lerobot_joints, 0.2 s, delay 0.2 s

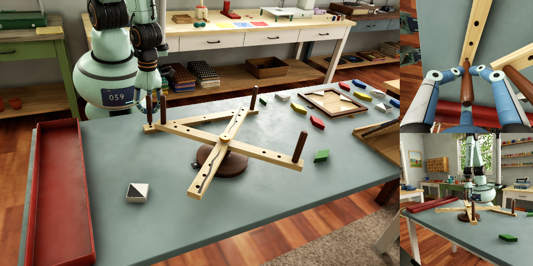R joints -13 17 142 -9 14 37, 278 67 873, 1 -1 -100, 96 -28 1, 12, tips 0 -13 146, 12 7 146, -13 8 146. Torso joints 279. Base. Camera 1099 -121 1371, -74 35 -58, 39 92 6
{"j1.pos": -12.8, "j2.pos": 16.7, "j3.pos": 141.8, "j4.pos": -8.7, "j5.pos": 13.9, "j6.pos": 37.3, "grip.pos": 8, "thumb_x.pos": 0.0, "thumb_y.pos": -12.6, "thumb_z.pos": 145.6, "index_x.pos": 11.9, "index_y.pos": 7.3, "index_z.pos": 145.6, "middle_x.pos": -13.2, "middle_y.pos": 8.0, "middle_z.pos": 145.7, "t1.pos": 278.7, "forward.pos": 0.0, "left.pos": 0.0, "turn_left.pos": 0.0}

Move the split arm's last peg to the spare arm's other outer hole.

{"j1.pos": -13.3, "j2.pos": 18.4, "j3.pos": 141.9, "j4.pos": -11.9, "j5.pos": 11.8, "j6.pos": 41.0, "grip.pos": 12, "thumb_x.pos": 0.0, "thumb_y.pos": 10.3, "thumb_z.pos": 130.8, "index_x.pos": -17.9, "index_y.pos": -8.9, "index_z.pos": 121.6, "middle_x.pos": 16.3, "middle_y.pos": -9.9, "middle_z.pos": 121.4, "t1.pos": 278.7, "forward.pos": 0.0, "left.pos": 0.0, "turn_left.pos": 0.0}
